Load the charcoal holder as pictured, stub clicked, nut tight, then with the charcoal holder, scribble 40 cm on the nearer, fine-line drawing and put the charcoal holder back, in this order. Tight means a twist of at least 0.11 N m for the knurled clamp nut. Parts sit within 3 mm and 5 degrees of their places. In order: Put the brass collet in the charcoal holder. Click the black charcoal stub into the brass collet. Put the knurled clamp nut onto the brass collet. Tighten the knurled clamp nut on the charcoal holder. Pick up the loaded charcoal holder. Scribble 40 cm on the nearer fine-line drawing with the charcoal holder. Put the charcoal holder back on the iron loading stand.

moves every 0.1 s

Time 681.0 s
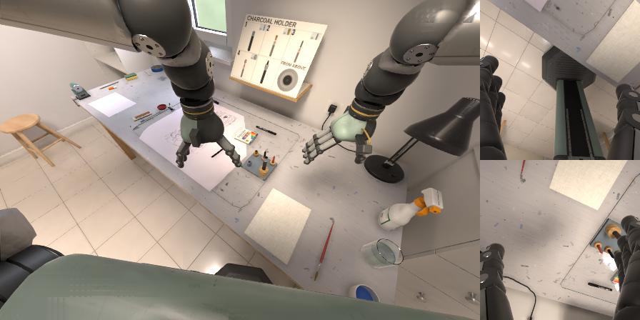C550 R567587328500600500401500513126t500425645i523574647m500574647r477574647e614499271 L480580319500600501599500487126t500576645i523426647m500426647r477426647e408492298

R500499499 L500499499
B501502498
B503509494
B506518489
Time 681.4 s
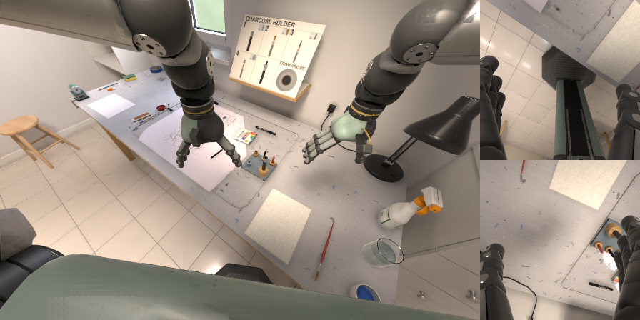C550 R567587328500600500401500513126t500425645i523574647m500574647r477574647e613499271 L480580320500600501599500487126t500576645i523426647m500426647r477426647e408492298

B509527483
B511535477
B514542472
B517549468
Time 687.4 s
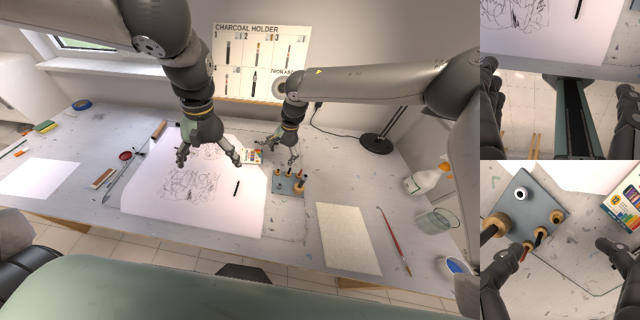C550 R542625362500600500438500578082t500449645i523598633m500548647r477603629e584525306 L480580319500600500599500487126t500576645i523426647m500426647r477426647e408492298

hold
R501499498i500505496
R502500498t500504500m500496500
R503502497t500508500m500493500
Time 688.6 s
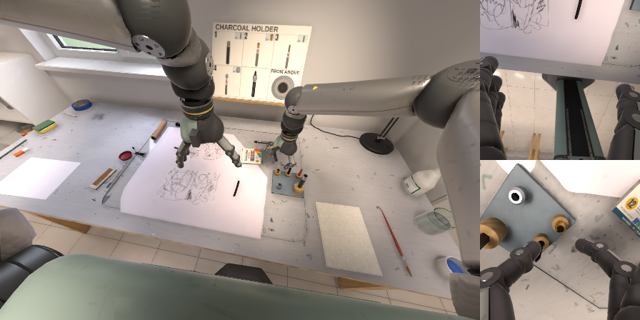C550 R544637361500600500438500578037t500470645i523602630m500525647r477603629e585531308 L480580319500600500599500487126t500576645i523426647m500426647r477426647e408492298

R501515498t500506499i500499500m500488497r500497502
R500515499t500501500i500501499m500499500r500499500
R500513499t500505500m500499500
R500511499t500501500m500501501r500502499
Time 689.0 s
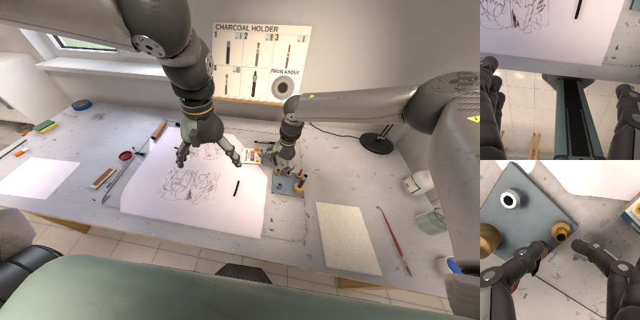C550 R544643361500600500438500578030t500473645i523600631m500521646r477602629e584535309 L480580319500600500599500487126t500576645i523426647m500426647r477426647e408492298

R500507499t500509498i500501499m500487496r500500501
Rt500501500i500502498m500501500r500501500
R500500499t500502500m500499500r500499501
Ri500504496m500508502
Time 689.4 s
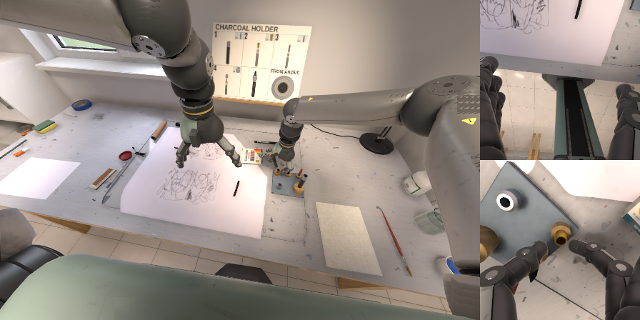C550 R544645361500600500438500578024t500476644i523600632m500518646r477602629e584536309 L480580319500600500599500487126t500576645i523426647m500426647r477426647e408492298

hold
hold
R500501499r500501499
R500504499
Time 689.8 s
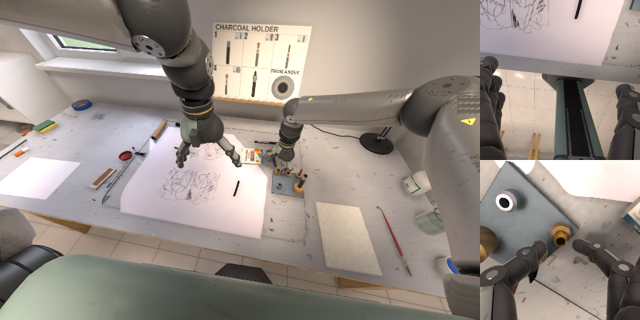C550 R544645361500600500438500578028t500476644i523600632m500522646r477602630e584537309 L480580319500600500599500487126t500576645i523426647m500426647r477426647e408492298

R500508499
R500510500t500501500i500503498m500499500e496506502
R500509499t500500501e496505502
R500506499t500503499i500501499m500494498r500500499e498503501
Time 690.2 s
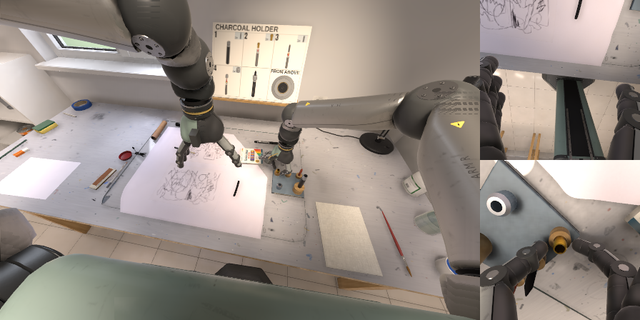C550 R544649361500600500438500578027t500477645i523602630m500521646r477601630e583539310 L480580319500600500599500487126t500576645i523426647m500426647r477426647e408492298

Rt500501500i500501499m500499500r500501499
hold
Rt500504499i500498501m500496499r500502498
Rt500500501i500501499m500500501r500503497
Rt500503501m500497501
Rt500503501m500498501
Rt500505500m500496500
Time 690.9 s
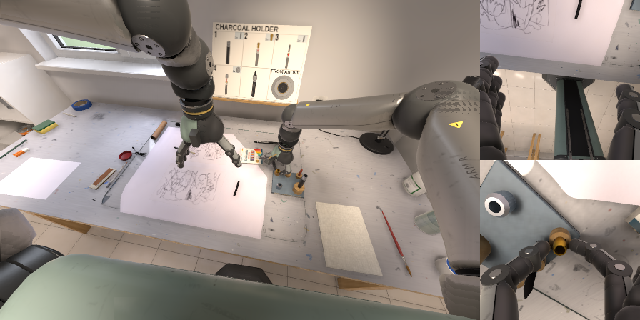C550 R544650362500600500438500578020t500480645i523603629m500517647r477599632e583539310 L480580319500600500599500487126t500576645i523426647m500426647r477426647e408492298

Rt500506500m500495500
Rt500505500m500495500
Rt500503500m500499500
Rt500503498i500498501m500494497r500503497
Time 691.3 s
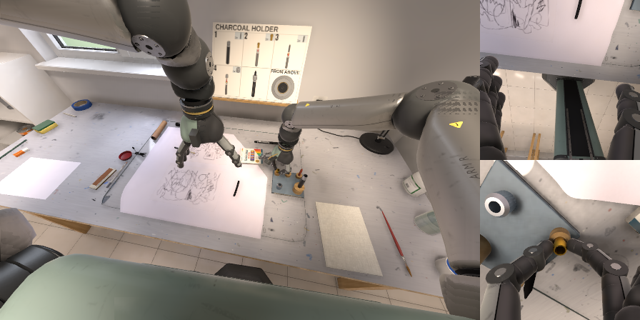C550 R544650362500600500438500578013t500484646i523603629m500515647r477599632e583539310 L480580319500600500599500487126t500576645i523426647m500426647r477426647e408492298

Rt500507496i500494505m500488494r500499500
Rt500510495i500494505m500483492r500496503
Ri500494505m500484494r500495504
Ri500494505m500485494r500496503
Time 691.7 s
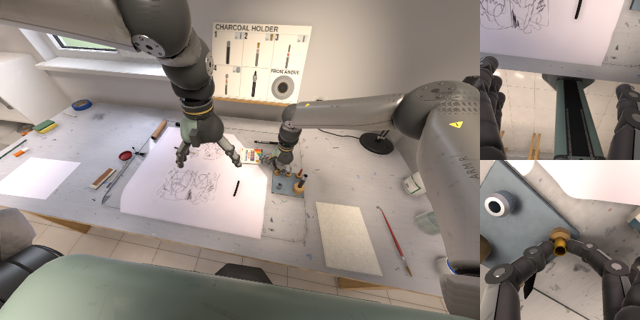C550 R544650362500600500438500578011t500485644i523597634m500513646r477593637e583539310 L480580319500600500599500487126t500576645i523426647m500426647r477426647e408492298

Ri500493505r500497502
Ri500493504
Ri500493504
R500496499t500509497i500493504r500501499
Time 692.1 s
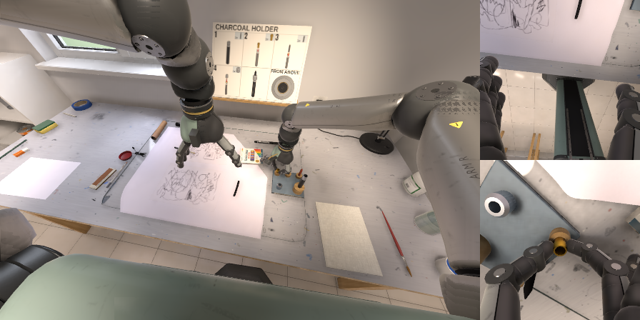C550 R544650362500600500438500578011t500485644i523589639m500513646r477587641e583539310 L480580319500600500599500487126t500576645i523426647m500426647r477426647e408492298

R500491499i500493504
R500480499
R501469497i500494503r500503498
R505459493i500494503
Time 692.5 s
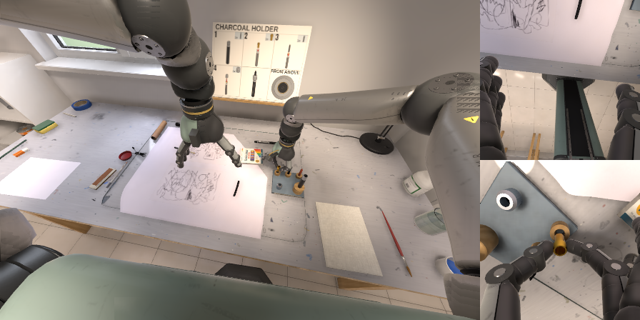C550 R544642361500600500438500578011t500485644i523582643m500513646r477585643e585534309 L480580319500600500599500487126t500576645i523426647m500426647r477426647e408492298

R510454487e516470487
R518453478e526468480
R525454470e533470474
R529459466e535474471
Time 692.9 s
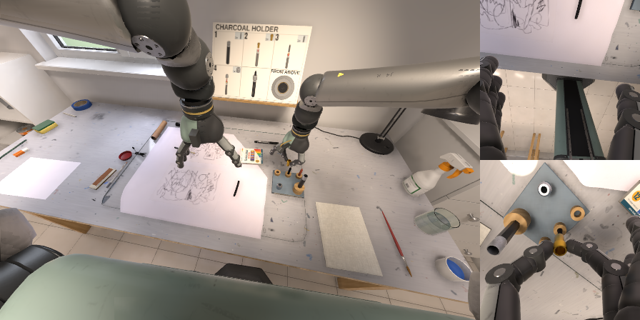C550 R551622353500600501438500578011t500485644i523578645m500513646r477585642e596521300 L480580319500600500599500487126t500576645i523426647m500426647r477426647e408492298

R529467465e534480470
R525485470e528492477
R519502476e521502485
R512511485e511505494
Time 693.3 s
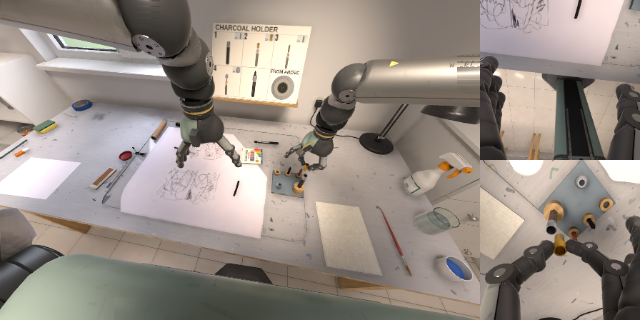C550 R562615340500600501438500578011t500485644i523578645m500513646r477585642e609516289 L480580319500600501599500487126t500576645i523426647m500426647r477426647e408492298

R505511494
R500506498
hold
hold
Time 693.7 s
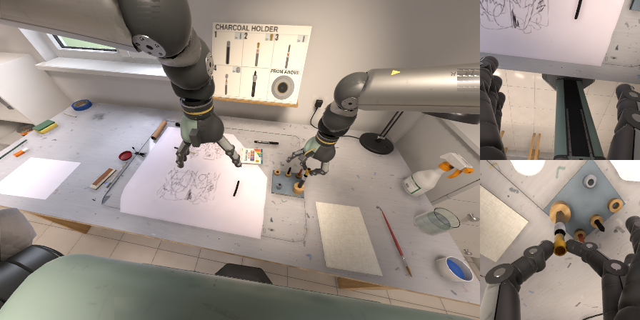C550 R563618339500600500438500578011t500485644i523578645m500513646r477585642e610517289 L480580319500600500599500487126t500576645i523426647m500426647r477426647e408492298

hold
hold
R500501499501500501500
R500502499
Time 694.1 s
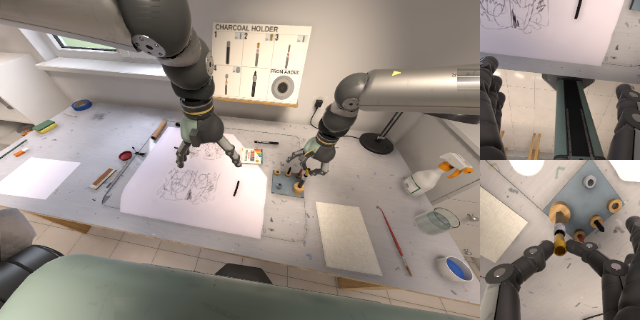C550 R563619339499600501438499578011t500485644i523578645m500513646r477585642e611518289 L480580319500600500599500487126t500576645i523426647m500426647r477426647e408492298

R501503498502500502500
R501503499
R501503499
R499504499
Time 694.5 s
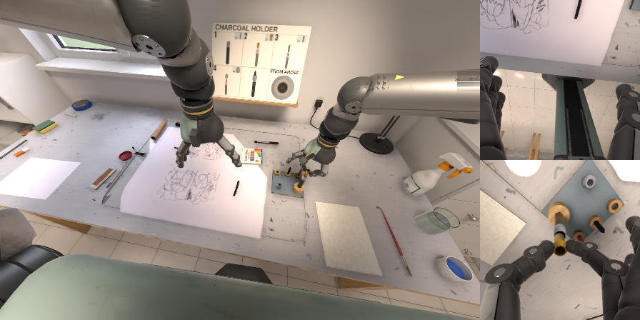C550 R563620339498600502438497578011t500485644i523578645m500513646r477586642e612519288 L480580319500600500599500487126t500576645i523426647m500426647r477426647e408492298

R499504499
R500504499
R500504499
R500505499
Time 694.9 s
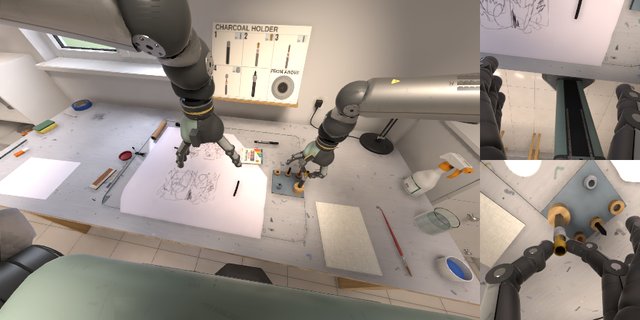C550 R563622339498600502438497578011t500485644i523578645m500513646r477586642e612520288 L480580319500600500599500487126t500576645i523426647m500426647r477426647e408492298

R500505499
R499505499
R499504499
R500504499
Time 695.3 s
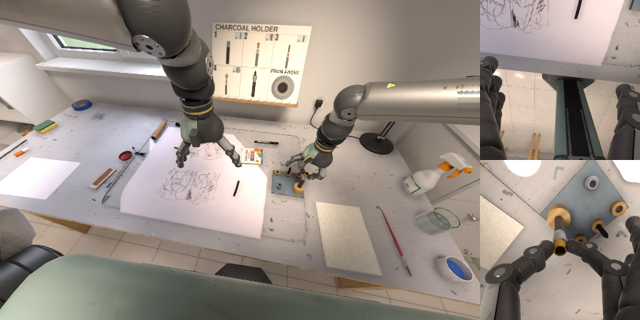C550 R563625339498600502438497578011t500485644i523578645m500513646r477586642e612522289 L480580319500600500599500487126t500576645i523426647m500426647r477426647e408492298

R500504499
R500504499
hold
hold
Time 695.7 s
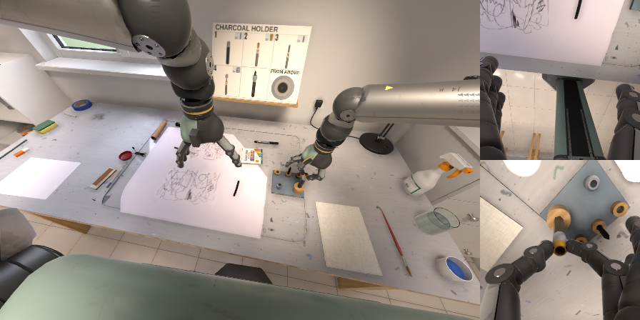C550 R563626339498600502438497578011t500485644i523578645m500513646r477586642e612523290 L480580319500600501599500487126t500576645i523426647m500426647r477426647e408492298

Rt500507498m500489496
Rt500502499m500496499r500501500
Rt500499500m500501500
hold
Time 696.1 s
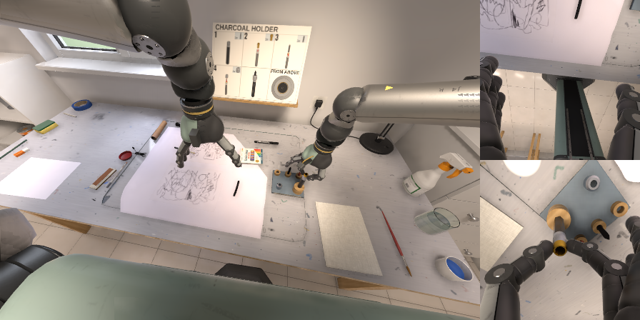C550 R563626339498600502438497578014t500483645i523578645m500515646r477586642e612522290 L480580319500600500599500487126t500576645i523426647m500426647r477426647e408492298

Rt500499500m500501500
Rt500499500
Rt500497500i500502499m500503500r500501500
Rt500496500
Rt500497500
Ri500509495r500505496
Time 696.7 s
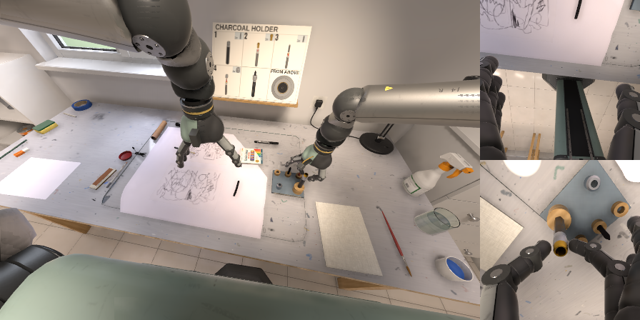C550 R563626339498600502438497578020t500480645i523579644m500518646r477586642e612523290 L480580319500600500599500487126t500576645i523426647m500426647r477426647e408492298

Rt500499500i500516491m500502500r500510493
R500493499t500499500i500516490r500508494
R499485499t500499500i500515490r500513490
R499479501i500510493r500508493
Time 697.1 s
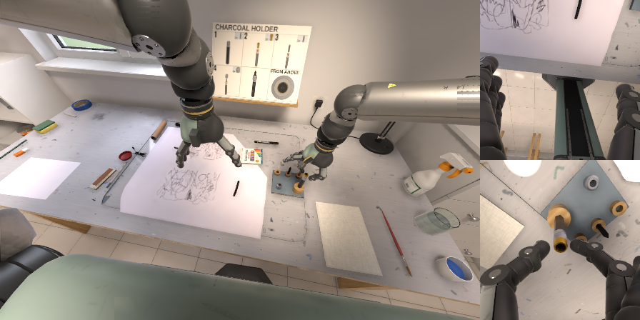C550 R563624339498600502438497578023t500479645i523595635m500519646r477594636e613521289 L480580319500600500599500487126t500576645i523426647m500426647r477426647e408492298

R498479505500499500500r500508493e494488499
R494489515500496500500i500503498e486492508
R490502525500494499500r500503497
R488517533499492499500
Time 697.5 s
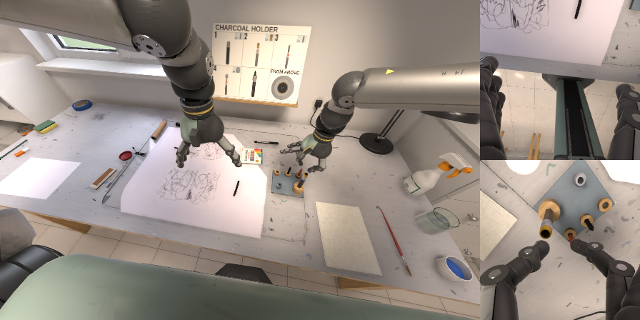C550 R561619345498600502434497575023t500479645i523601630m500520646r477601630e607519292 L480580320500600501599500487126t500576645i523426647m500426647r477426647e408492299

R487526536499491499500
R489529530499492499500
R492528520500495499500r500501500
R496519510501497499500
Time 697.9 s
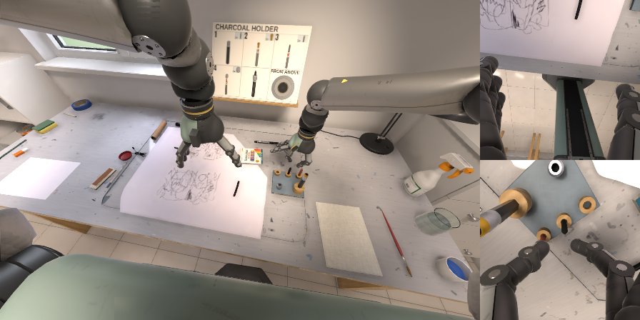C550 R556631358500600499426500567023t500479645i523602629m500520646r477603629e595526302 L480580319500600500599500487126t500576645i523426647m500426647r477426647e408492298

R499509502
R500503499
hold
hold
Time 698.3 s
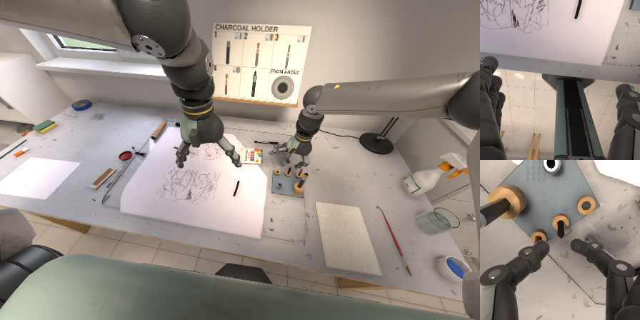C550 R556634359500600500425500566023t500479645i523602629m500520646r477603629e594528304 L480580319500600501599500487126t500576645i523426647m500426647r477426647e408492298

hold
R499501499
R499504499
R500510499
